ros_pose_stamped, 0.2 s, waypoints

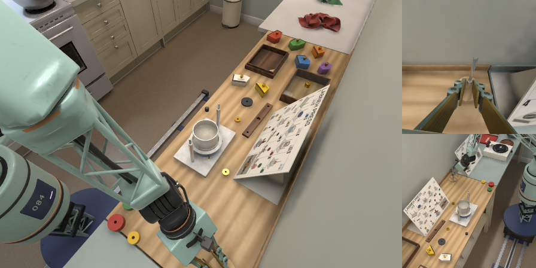R 818 -181 882, 44 -36 -83, -64 -77 0, 21. Base. Camera 788 -196 1626, -6 55 -83, 100 6 -3
pose: {position: {x: 0.8179, y: -0.1810, z: 0.8819}, orientation: {x: 0.899, y: -0.323, z: 0.278, w: 0.100}}
gripper: {position: 0.0214}
base: {forward: 0.0000, left: 0.0000, turn_left: 0.000}

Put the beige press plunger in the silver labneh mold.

pose: {position: {x: 0.8184, y: -0.1810, z: 0.8820}, orientation: {x: 0.899, y: -0.323, z: 0.278, w: 0.099}}
gripper: {position: 0.0085}
